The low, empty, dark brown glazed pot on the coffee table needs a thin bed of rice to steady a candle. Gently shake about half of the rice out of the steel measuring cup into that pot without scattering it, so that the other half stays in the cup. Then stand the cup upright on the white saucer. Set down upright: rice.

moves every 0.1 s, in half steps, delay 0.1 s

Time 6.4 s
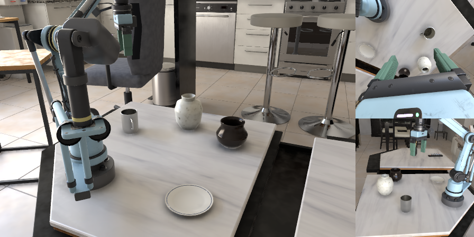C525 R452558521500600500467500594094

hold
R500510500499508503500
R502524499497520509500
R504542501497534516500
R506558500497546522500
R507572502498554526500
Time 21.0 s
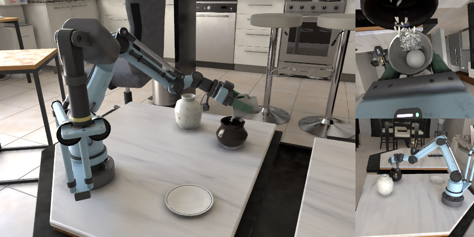C525 R567607507589543487514500599070

hold
hold
hold
R508510498502500514500
R514520498505500530500
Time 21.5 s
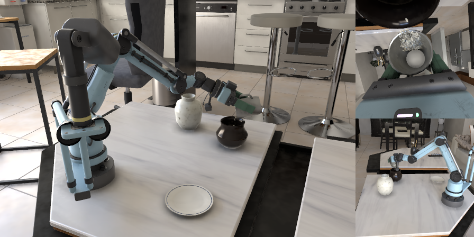C525 R568607507589544487514500599070

R514518498506500538500
R510512499507500540500
R508504499505498541500
R504496501504496539500
R503488501506496538500
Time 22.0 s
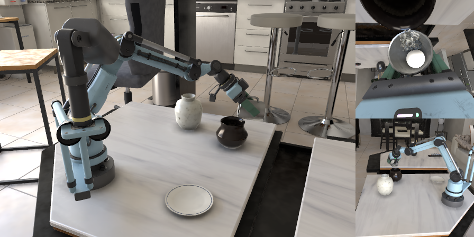C525 R571611506568572490514500599070

R503484501505494536500
R499484498503490537500
R494490494503488535500
R478496469502482533500
R457502445501476529500
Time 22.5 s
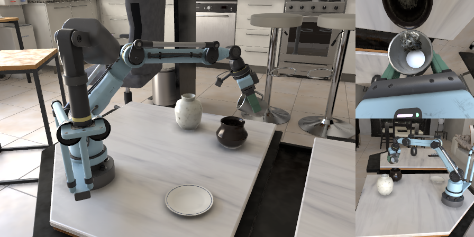C525 R571608505541591498505500600070

R440502425500472525500
R434502418497470522500
R434502418496468520500
R440502425495466518500
R448504435495464516500
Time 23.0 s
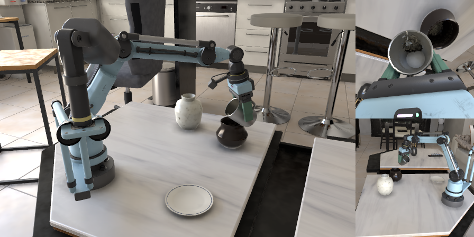C525 R555608486521598505478500598070

R454504443494464513500
R458504448495464510500
R458506448495462510500
R459508450494462508500
R459508450492462509500
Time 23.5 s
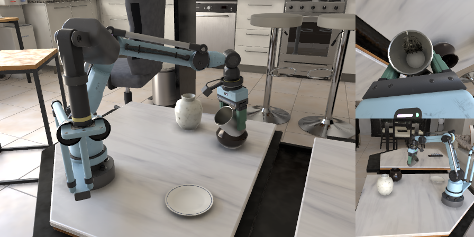C525 R543610471508600505447500585070

R458508448492462509500
R458508446492462509500
R454510443490464509500
R453512439487466511500
R446514431481468512500
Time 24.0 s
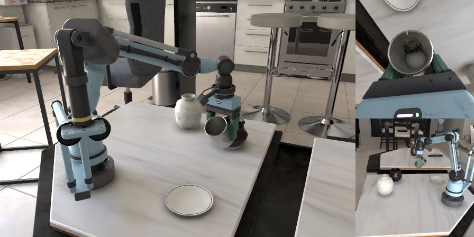C525 R531612457500600499422500562070

R443516426477474514500
R445516427472482517500
R451516434468488519500
R457516438466490519500
R461516443466492517500
